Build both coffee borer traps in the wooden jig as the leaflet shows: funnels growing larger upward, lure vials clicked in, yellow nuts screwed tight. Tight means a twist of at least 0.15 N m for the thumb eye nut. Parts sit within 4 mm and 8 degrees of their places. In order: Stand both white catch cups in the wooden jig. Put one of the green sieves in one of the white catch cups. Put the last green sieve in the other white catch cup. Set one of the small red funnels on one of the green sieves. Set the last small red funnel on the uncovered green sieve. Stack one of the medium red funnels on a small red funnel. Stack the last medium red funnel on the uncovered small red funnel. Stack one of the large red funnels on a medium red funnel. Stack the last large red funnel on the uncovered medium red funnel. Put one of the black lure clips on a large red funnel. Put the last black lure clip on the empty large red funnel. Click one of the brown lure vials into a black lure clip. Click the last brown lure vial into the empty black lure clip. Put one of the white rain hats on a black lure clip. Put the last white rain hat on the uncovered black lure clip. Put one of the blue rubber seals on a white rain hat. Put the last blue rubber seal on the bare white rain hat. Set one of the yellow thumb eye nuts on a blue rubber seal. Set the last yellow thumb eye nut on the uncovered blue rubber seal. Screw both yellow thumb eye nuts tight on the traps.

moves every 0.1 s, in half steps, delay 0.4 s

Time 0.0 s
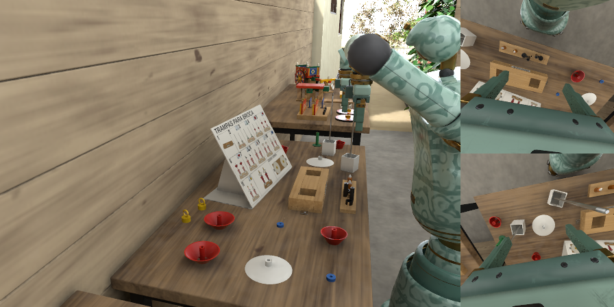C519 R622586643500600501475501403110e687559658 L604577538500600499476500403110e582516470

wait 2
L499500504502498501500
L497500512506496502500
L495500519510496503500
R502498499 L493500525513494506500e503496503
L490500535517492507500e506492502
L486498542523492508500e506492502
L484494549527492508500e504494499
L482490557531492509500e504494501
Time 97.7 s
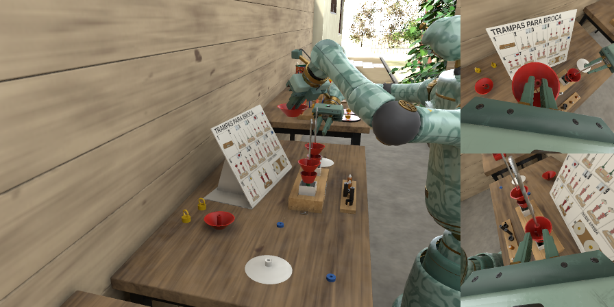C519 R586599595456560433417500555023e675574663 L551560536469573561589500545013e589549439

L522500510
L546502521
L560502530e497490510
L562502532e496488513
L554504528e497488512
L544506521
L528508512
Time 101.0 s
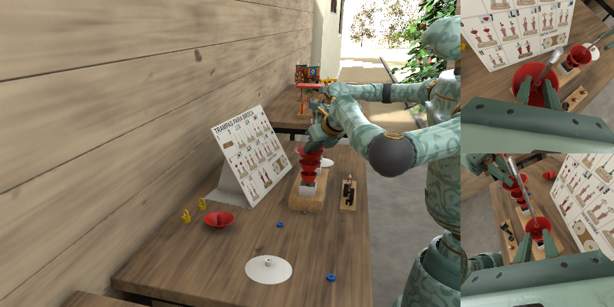C519 R586599595456560433417500555023e675574663 L568598544469573561589500545025e588565439

L519452462
L519454462
L507464467498500499500
L491478473496500499500
L462498475493498496500
L430518474491494495519e501494498
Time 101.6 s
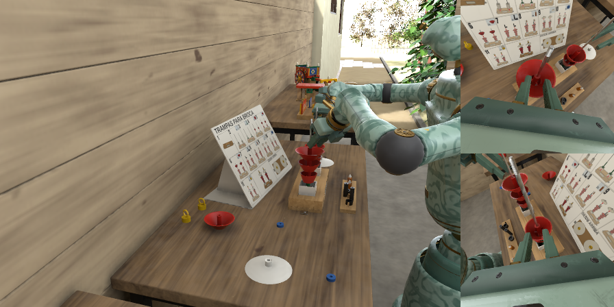C519 R586599595456560433416500555023e675574663 L572590538469573561589500545025e591561433

L409532470491492495500
L399538467493490496500
L396544464492490498500
L396550462494490498500
L399552461498490499500
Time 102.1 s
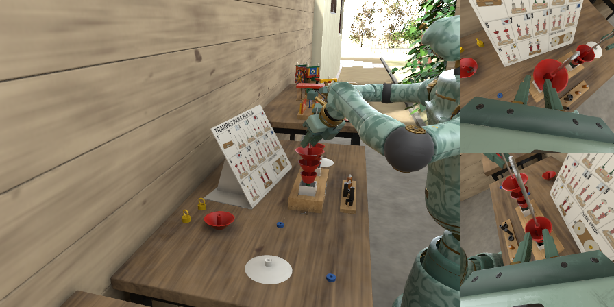C519 R586599595456560433417500555023e675574663 L559591531470577556588500548044e593560430

L401554459499490502500
L401554459501490504500
L403556460501490504500
L404558458503488505500
L406560459505488505500
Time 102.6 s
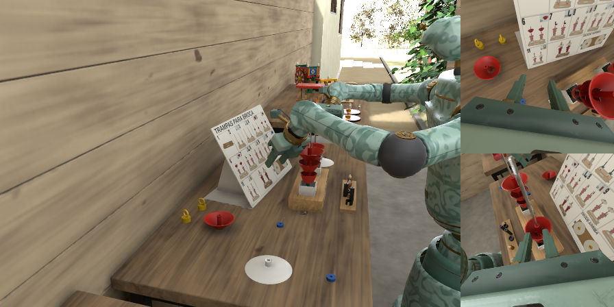C519 R586599595456560433417500555023e675574663 L532603521467580551583499555044e591565434

L408560457507488506500
L413556461506490508500
L430546468506490508500
L450532478505492505500
L474518488
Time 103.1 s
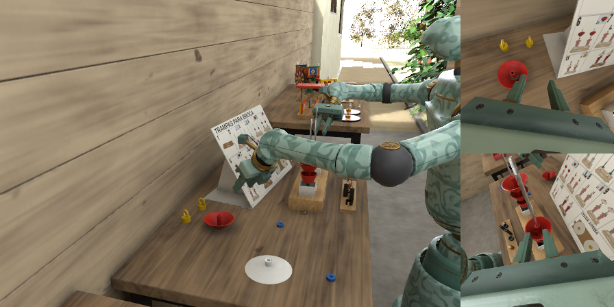C519 R586599595456560433417500555023e675574663 L507618511460577550578499563044e588573441

hold
L500500500
hold
hold
hold
